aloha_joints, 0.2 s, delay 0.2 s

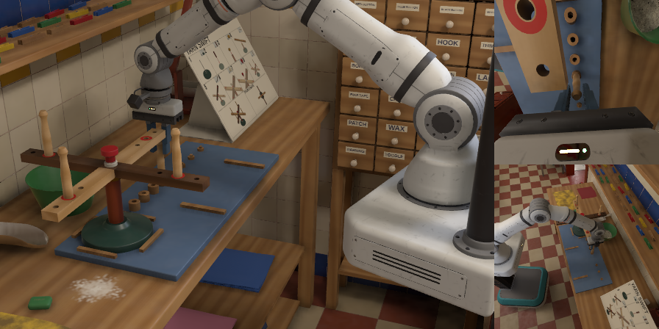R joints -10 53 74 0 54 83, 712 119 914, 1 0 -100, 95 30 0, 23. Torso joints 543. Base. Camera -372 1139 1539, 57 -71 -41, -78 -62 -1
[-0.182, 0.918, 1.284, -0.002, 0.935, 1.450, 0.21, 0.543, 0.000, 0.000, 0.000]

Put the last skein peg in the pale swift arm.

[-0.182, 0.916, 1.283, -0.002, 0.938, 1.450, 0.00, 0.543, 0.000, 0.000, 0.000]
